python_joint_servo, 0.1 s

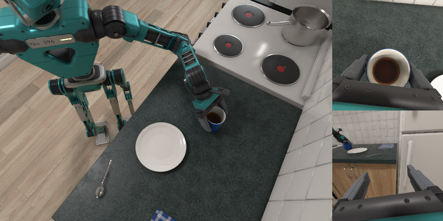R joints -17 45 29 110 -58 63 -74, 411 -323 104, 59 80 -12, 81 -58 13, 94. L joints -4 58 23 112 -141 85 36, 435 542 66, 54 35 -77, 55 -84 0, 94. Torso joints 200. Camera 691 279 775, -42 10 -90, 21 98 1
right.servo_j([-0.290, 0.781, 0.509, 1.912, -1.011, 1.102, -1.288])
right.gripper.move(0.094)
left.servo_j([-0.073, 1.007, 0.410, 1.956, -2.466, 1.482, 0.630])
left.gripper.move(0.094)
torso.move(0.200)

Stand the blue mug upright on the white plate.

left.servo_j([-0.070, 1.004, 0.402, 1.947, -2.471, 1.471, 0.628])
